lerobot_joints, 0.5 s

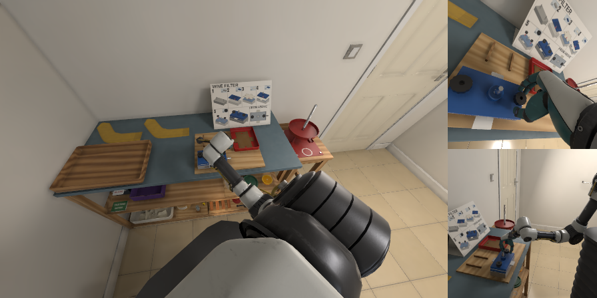R joints 6 15 98 -14 -81 50, 449 -389 895, -1 0 -100, 65 -76 -1, 38, tips 15 20 124, 23 73 125, 6 73 125, -10 42 64, -22 39 56. Torso joints 440. Base. Head -41 50. Camera 50 -54 1539, 49 -42 -77, -65 -76 0
{"j1.pos": 6.5, "j2.pos": 14.6, "j3.pos": 97.8, "j4.pos": -13.8, "j5.pos": -80.7, "j6.pos": 50.4, "grip.pos": 39, "thumb_x.pos": 14.6, "thumb_y.pos": 20.1, "thumb_z.pos": 124.3, "index_x.pos": 23.5, "index_y.pos": 73.0, "index_z.pos": 125.2, "middle_x.pos": 5.9, "middle_y.pos": 72.8, "middle_z.pos": 125.1, "ring_x.pos": -9.7, "ring_y.pos": 41.5, "ring_z.pos": 63.8, "little_x.pos": -21.7, "little_y.pos": 39.3, "little_z.pos": 56.3, "t1.pos": 440.4, "forward.pos": 0.0, "left.pos": 0.0, "turn_left.pos": 0.0, "pan.pos": -40.7, "tilt.pos": 49.7}

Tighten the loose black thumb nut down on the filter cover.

{"j1.pos": -0.4, "j2.pos": 36.7, "j3.pos": 102.5, "j4.pos": 38.8, "j5.pos": -62.5, "j6.pos": -3.2, "grip.pos": 39, "thumb_x.pos": 14.6, "thumb_y.pos": 21.1, "thumb_z.pos": 124.3, "index_x.pos": 23.5, "index_y.pos": 73.1, "index_z.pos": 125.1, "middle_x.pos": 5.9, "middle_y.pos": 72.7, "middle_z.pos": 125.1, "ring_x.pos": -9.6, "ring_y.pos": 40.5, "ring_z.pos": 66.0, "little_x.pos": -21.5, "little_y.pos": 39.3, "little_z.pos": 59.2, "t1.pos": 440.5, "forward.pos": 0.0, "left.pos": 0.1, "turn_left.pos": 0.0, "pan.pos": -40.7, "tilt.pos": 49.7}
